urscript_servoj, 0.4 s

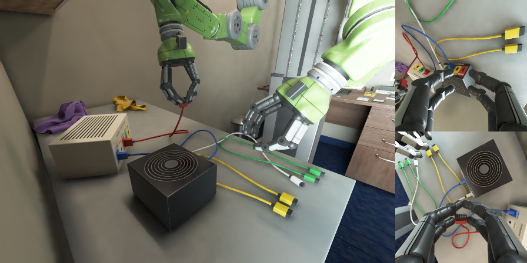R joints -8 17 71 16 59 -125 79, 609 -55 204, 3 26 -97, 92 -39 -8, 0, tips 18 -4 146, 18 9 146, -18 18 146, -18 -20 146. L joints 12 -5 45 72 74 -117 -68, 577 153 146, 34 -52 -79, 32 85 -42, 26, tips 18 21 147, 18 -21 146, -18 -21 146, -18 21 146. Torso joints 748. Base. Camera 913 319 325, -62 -66 -41, -72 69 -2
servoj([-0.1464, 0.3044, 1.2421, 0.2828, 1.0229, -2.1782, 1.3759]) # right
rq_move(255) # right
set_thumb([0.018, -0.004, 0.146]) # right
set_index([0.018, 0.009, 0.146]) # right
set_middle([-0.018, 0.018, 0.146]) # right
set_ring([-0.018, -0.020, 0.146]) # right
servoj([0.2032, -0.0837, 0.7872, 1.2598, 1.2971, -2.0387, -1.1791]) # left
rq_move(202) # left
set_thumb([0.018, 0.021, 0.147]) # left
set_index([0.018, -0.021, 0.146]) # left
set_middle([-0.018, -0.021, 0.146]) # left
set_ring([-0.018, 0.021, 0.146]) # left
set_torso([0.748])
set_base([0.000, 0.000, 0.0000])

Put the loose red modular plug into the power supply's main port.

servoj([-0.2003, 0.3483, 1.1806, 0.2840, 1.0049, -2.0301, 1.7801]) # right
set_thumb([0.018, -0.002, 0.144]) # right
set_index([0.018, 0.004, 0.145]) # right
set_middle([-0.018, 0.014, 0.145]) # right
set_ring([-0.018, -0.017, 0.145]) # right
servoj([0.2396, -0.1605, 0.8069, 1.3024, 1.3484, -1.9389, -1.1322]) # left
rq_move(201) # left
set_index([0.018, -0.022, 0.147]) # left
set_ring([-0.018, 0.022, 0.146]) # left
